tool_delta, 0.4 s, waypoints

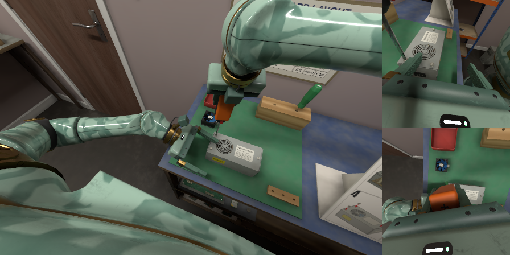R 93 286 286, 3 94 34, 100 1 -9, 42. L 57 443 193, 85 39 -34, -39 5 -92, 110. Base. Camera 1347, 0 82 57, 100 0 0

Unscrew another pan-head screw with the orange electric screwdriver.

R498501510500499500490 L493500502498498495500 B500500500
